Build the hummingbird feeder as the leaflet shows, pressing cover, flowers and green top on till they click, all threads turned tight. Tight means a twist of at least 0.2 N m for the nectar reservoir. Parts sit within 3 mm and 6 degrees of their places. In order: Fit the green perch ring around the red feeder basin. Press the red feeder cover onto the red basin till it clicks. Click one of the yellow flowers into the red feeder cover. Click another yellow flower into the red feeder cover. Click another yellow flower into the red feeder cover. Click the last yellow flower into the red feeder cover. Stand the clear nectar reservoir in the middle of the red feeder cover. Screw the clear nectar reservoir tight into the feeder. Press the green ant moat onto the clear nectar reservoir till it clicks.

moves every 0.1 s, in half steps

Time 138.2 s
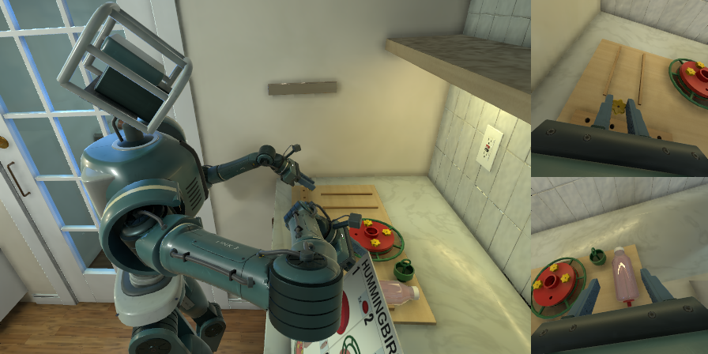C530 R555639376574567494492500400072e507576309 L538653488578563497496500400024e427648509

L545490398500530500500
L544492400500530500500
L542492400498530499500
L542492400498530499500
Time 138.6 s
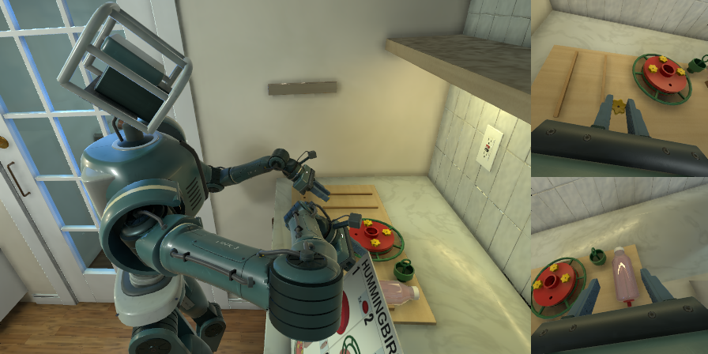C530 R555639376574567494492500400072e507576309 L547651465575563479474499404024e440647502

L542490400500530500500
L542490401500528500500
L542490401500528500500
L542492401500530500500
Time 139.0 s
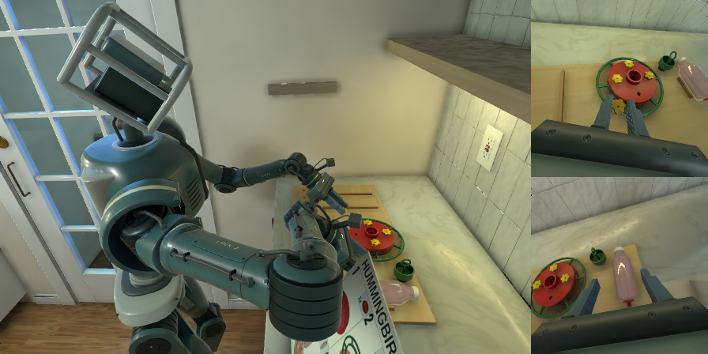C530 R555639376574567494492500400072e507576309 L557649443568563463453500412024e454643494

L540496401498530499500e556478447
L533506418498524499500
L520520450500514500500
L508522479501506498500
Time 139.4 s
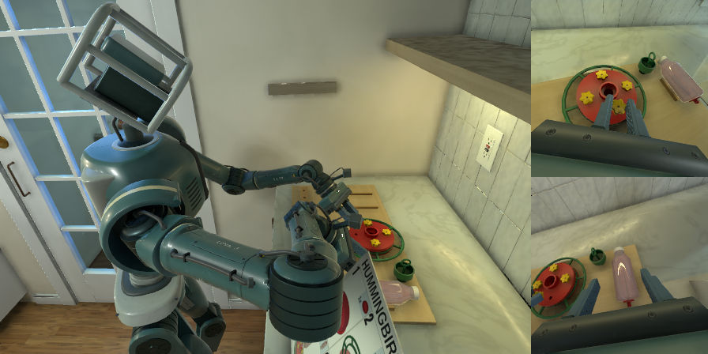C530 R555639376574567494492500400072e507576309 L563652428562563453440499420024e464639485

L501512496
hold
hold
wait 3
L500508500
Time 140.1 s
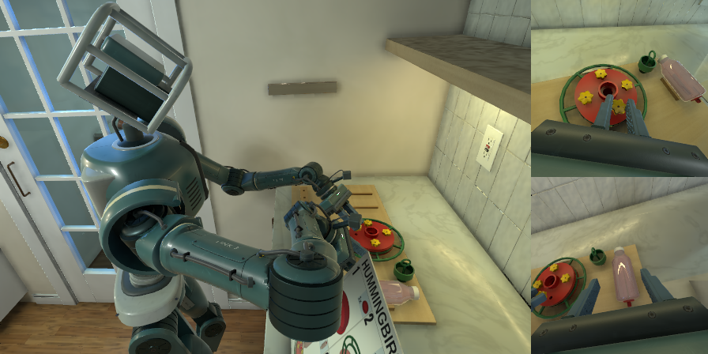C530 R555639376574567494492500400072e507576309 L563653428562563453440500420024e463640484

L498514499
L498516499
L500512500
L500514500
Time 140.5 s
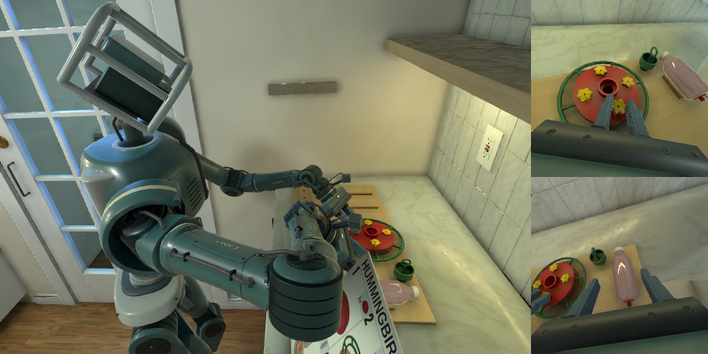C530 R555639376574567494492500400072e507576309 L562656428562563453440500420024e462641484

L500514500
L500520500499500502500
L500526500501500502500
L500532500503500505500
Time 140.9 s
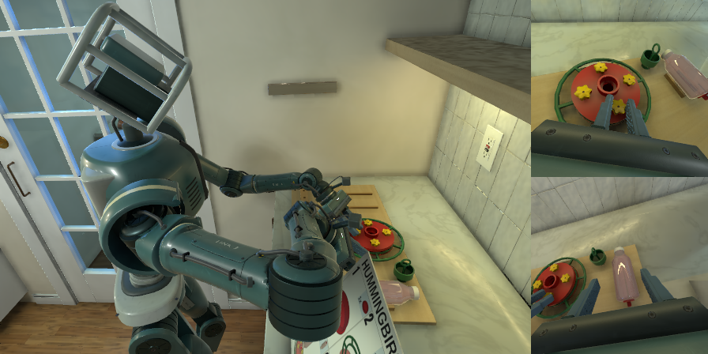C530 R554639376574567494492500400072e507576309 L563658428562562453440500420024e462641484

L500542500504500507500
L500542500
L500540500
L500530500502500507500
